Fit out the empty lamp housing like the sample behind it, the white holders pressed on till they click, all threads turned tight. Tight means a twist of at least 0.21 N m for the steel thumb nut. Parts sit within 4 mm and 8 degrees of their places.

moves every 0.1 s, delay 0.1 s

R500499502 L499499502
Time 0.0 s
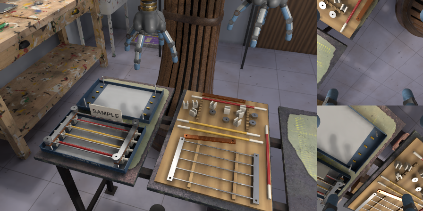C541 R492623479500600500590500457195t500390679i609500679m500609679r391500679e424557558 L598601482500600500410500543195t500610679i610500679m500390679r390500679e675550548

B500500495
R499499501 B500500484
B500500468
B500500454
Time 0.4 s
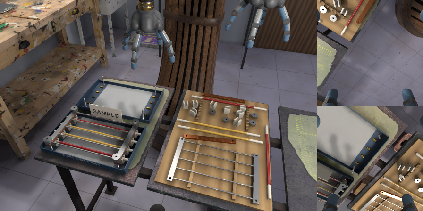C541 R488623481500600500589501454195t500390679i609500679m500609679r391500679e423557560 L594601480500600500411500546195t500610679i610500679m500390679r390500679e674550546

B500500442
L499499501 B500500434
B500500431
R501499502 B500500432
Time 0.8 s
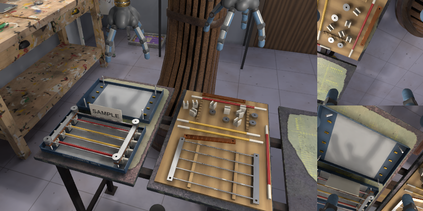C541 R464623493500600501579500439195t500390679i609500679m500609679r391500679e415557581 L567601473500600500421500561195t500610679i610500679m500390679r390500679e660550524

B500500436
L501499502 B500500443
B500500455
B500500470
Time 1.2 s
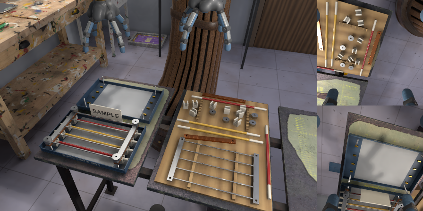C541 R442623509500600500566500425195t500390679i609500679m500609679r391500679e410557606 L540601470500600500433500574195t500610679i610500679m500390679r390500679e640550503

B500500486
hold
hold
hold
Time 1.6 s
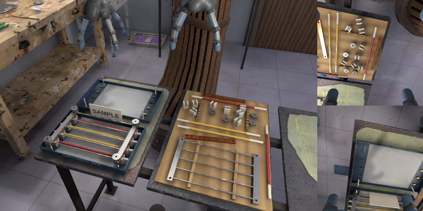C541 R438623513500600500563500423195t500390679i609500679m500609679r391500679e410557614 L535601470500600500436500577195t500610679i610500679m500390679r390500679e633550498

hold
hold
R498499505 Lt500496500i495500500m500504500r505500500
R497499509 Lt500490500i490500500m500510500r510500500
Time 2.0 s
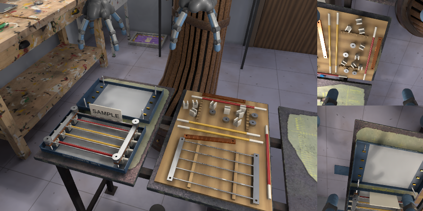C541 R438623513500600500563500423195t500390679i609500679m500609679r391500679e410557613 L535601470500600500436500577195t500610679i610500679m500390679r390500679e633550498

R495499516 Lt500489500i488500500m500512500r512500500
R492499523 Lt500491500i489500500m500511500r511500500
R488500531 Lt500494500i489500500m500511500r511500500
R485500538 Lt500494500i489500500m500511500r511500500
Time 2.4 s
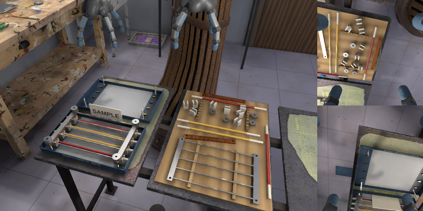C541 R435622520500600500563500423195t500390679i609500679m500609679r391500679e409559620 L535601470500600500436500577172t500596679i595500679m500405679r405500679e633550498

R483500543e493504540 Lt500494500i489500500m500511500r511500500
R482499545e493501542 Lt500493500i489500500m500511500r511500500
R481499546e494501543 Lt500492500i489500500m500511500r511500500
R481499546e496500543 Lt500492500i489500500m500511500r511500500
